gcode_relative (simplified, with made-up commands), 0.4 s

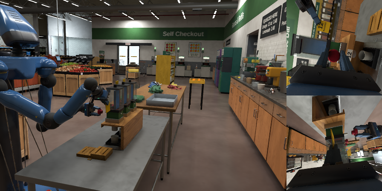R 624 83 338, 5 78 -62, -100 4 -3, 2. L 497 210 236, 95 -32 0, 0 0 -100, 37. Base. Camera 1215 -1154 634, -27 95 -18, 96 27 3

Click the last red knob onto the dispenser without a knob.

T1 G91 G1 X0.9 Y0.8 Z1.0 A0.3 B0.2 C-0.3 S0.0
T2 G91 G1 X0.0 Y0.0 Z0.0 A0.0 B0.0 C0.0 S0.0
